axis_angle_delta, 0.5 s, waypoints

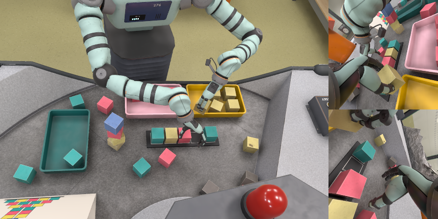R 652 80 92, 27 -18 -95, 56 83 0, 68, tips 12 -1 104, 18 79 105, 3 80 105. L 515 173 134, -1 0 -100, -70 72 1, 44, tips 13 -12 105, 18 -69 105, 3 -69 105. Base. Camera 1037 -256 1031, -49 24 -84, 25 96 13

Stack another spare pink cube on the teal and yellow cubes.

right position: 2.8 -8.9 -0.9; rotation: 0.18 0.21 -0.96 16.6; gripper: 6.8; thumb: 0.0 0.0 0.0; index: 0.0 0.0 0.0; middle: 0.0 0.0 0.0
left position: 8.6 -3.3 -1.0; rotation: 0.02 -0.01 1.00 33.1; gripper: 3.1; thumb: 0.1 -1.4 -0.2; index: 0.0 0.9 -0.1; middle: 0.0 0.5 -0.1
base: 0.0 0.0 0.0
